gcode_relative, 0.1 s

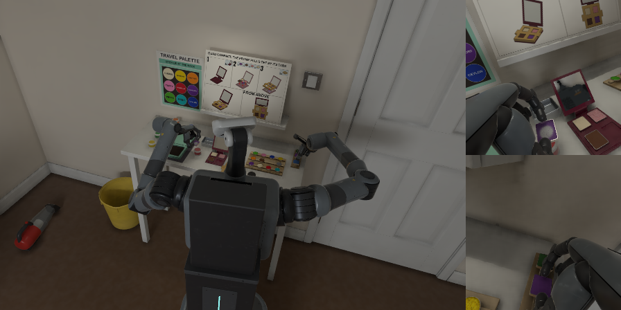R 680 -272 24, 6 33 -94, 95 -32 -5, 13, tips 17 26 108, 26 66 109, 6 44 66, -13 41 59. L 602 249 82, 4 -44 -90, -96 24 -16, 13, tips 17 -25 108, 26 -65 109, 6 -44 69, -13 -41 60. Base. Camera -677 -51 1021, 79 7 -61, 13 -99 6

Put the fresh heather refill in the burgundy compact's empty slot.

T1 G91 G1 X-1.1 Y2.3 Z7.4 A0.0 B0.0 C0.0 S10.1
T1 M100 (ring) -0.1 0.0 1.1
T2 G91 G1 X0.0 Y0.0 Z0.0 A0.0 B0.0 C0.0 S8.9
